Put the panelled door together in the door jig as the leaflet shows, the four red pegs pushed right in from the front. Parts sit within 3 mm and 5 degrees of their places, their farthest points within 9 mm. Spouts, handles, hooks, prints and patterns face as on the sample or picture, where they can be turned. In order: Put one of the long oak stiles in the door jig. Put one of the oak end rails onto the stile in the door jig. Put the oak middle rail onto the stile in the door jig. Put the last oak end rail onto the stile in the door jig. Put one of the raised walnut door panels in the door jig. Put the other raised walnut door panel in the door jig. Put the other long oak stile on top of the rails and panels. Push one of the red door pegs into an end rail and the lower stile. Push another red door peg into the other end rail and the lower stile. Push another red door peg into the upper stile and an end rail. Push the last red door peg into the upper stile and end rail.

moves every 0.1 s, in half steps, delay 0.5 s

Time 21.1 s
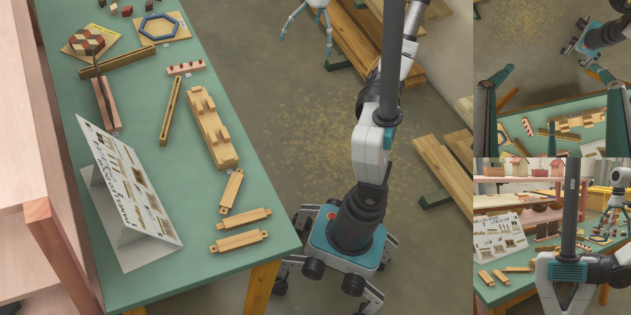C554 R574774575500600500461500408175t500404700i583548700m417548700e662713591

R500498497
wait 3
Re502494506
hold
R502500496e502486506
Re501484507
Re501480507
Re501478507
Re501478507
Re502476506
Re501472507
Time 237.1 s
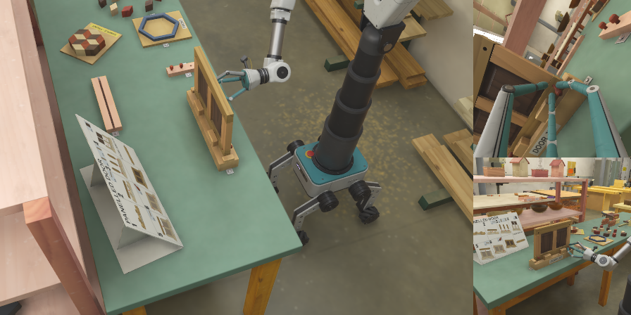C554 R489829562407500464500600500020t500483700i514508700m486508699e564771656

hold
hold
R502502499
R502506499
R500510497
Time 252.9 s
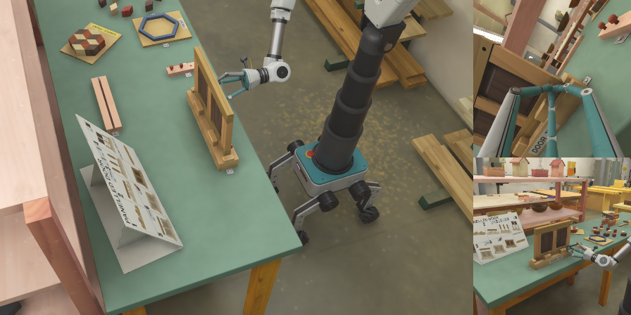C554 R489829563407500463500600500000t500496700i503504699m494503700e564771656

R499458496522494463500t500517493i480485489m521489490e474446554
R498454494522492463500t500518492i479485488m522488489
R498450491522492463500t500510496i488491494m513494494
R500446490522490463500t500504499i496495498m505498498
R502440486520490461500t500503498
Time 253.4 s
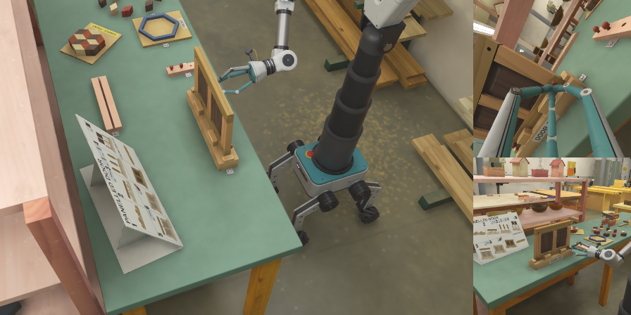C554 R494826565409515462513599508000t500497699i502504700m494503700e565767665

R505434483520488461500
R510430480520488461500t500504498i495495498m506498498
R512424480522488460500
R515420478522486460500i495496498
R519416475519486460500
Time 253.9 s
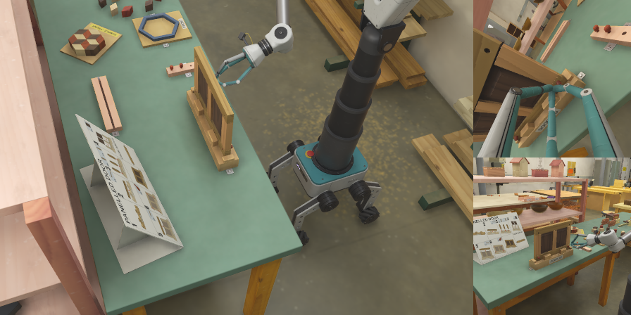C554 R494818564419546462539589525000t500496700i503505700m493503700e559756674

R521412471519486460500
R521410468519486460500
R517412464519486460500
R511414459520488461500
R502418450523492461500
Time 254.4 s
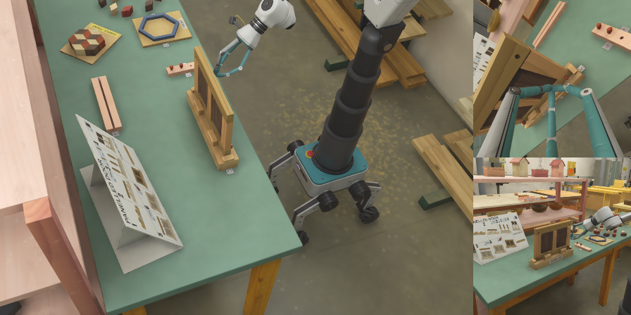C554 R497804560440572465559569541000t500495699i503504700m493503700e548744675

R493422439526496462500
R483426427527498463500
R474428419530502467500
R469436415531504468500
R464446416531506471500
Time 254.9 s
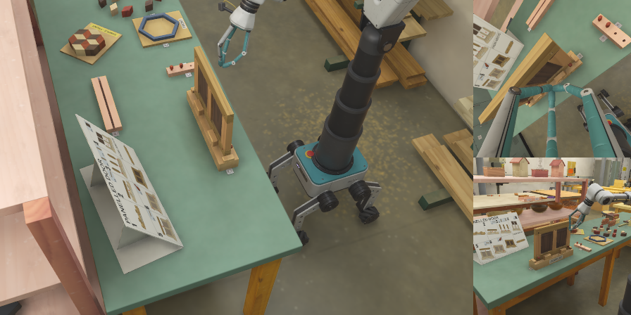C554 R501787553467590471571544555000t500495699i503504700m493503700e533731666

R466466430523504477500
R473490453514504486500
R481506479506502495500
R491508495
R497504500
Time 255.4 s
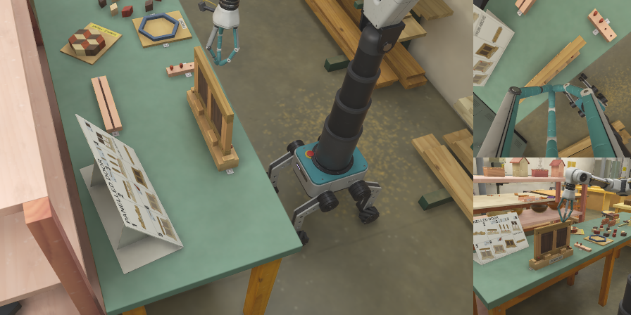C554 R496773539491599492579512561000t500495699i503504700m493503700e518719637

hold
hold
hold
hold
Rm507498498
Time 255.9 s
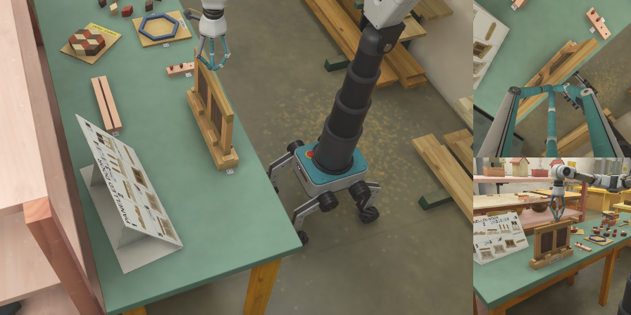C554 R492772532500600500580500560000t500495699i503504700m493503700e516714619

hold
R504500499t500504499
Ri495496498
hold
R503498498t500504498
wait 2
R503500498
R502506499
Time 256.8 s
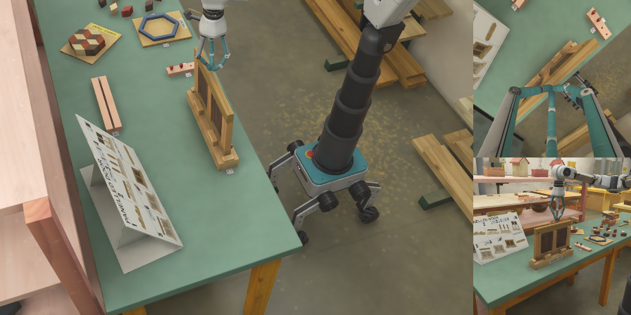C554 R492772532500600500580500560000t500495699i503504700m494503700e516714619

R502514499
R500522500
R500524500500502500500
R500522500
R502516499
R502510499
R503504498
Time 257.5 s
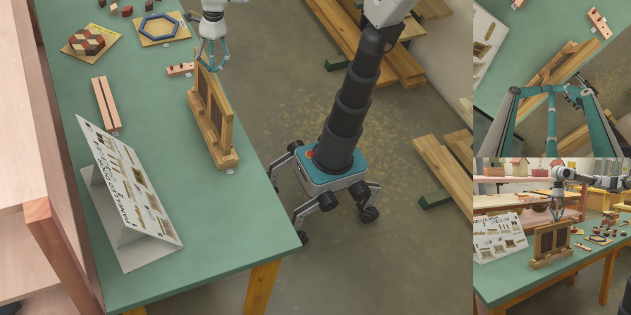C554 R492774531500600500580500560000t500495699i503504700m494503700e516715619

hold
Rm506498498
hold
R504504499
hold
